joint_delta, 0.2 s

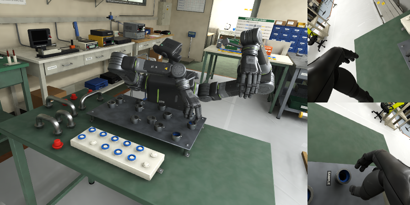R joints 142 8 -92 95 98 -63 48, 465 139 960, 0 0 -100, 71 71 0, 42, tips 15 18 124, 24 75 125, 6 76 125, -10 41 63, -21 39 57. L joints 155 56 -82 91 97 -107 36, 472 316 1135, 0 0 -100, -100 0 0, 96, tips 15 12 123, 21 -106 124, 4 -106 125, -13 -107 122, -28 -104 102. Torso joints 104. Base. Camera 1306 93 1411, -89 -14 -43, -19 98 8

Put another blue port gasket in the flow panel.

R483544486463509493433501t500500500i500500500m500500500r500500501l500500501 L502499501498500499499500 T499 B500500500
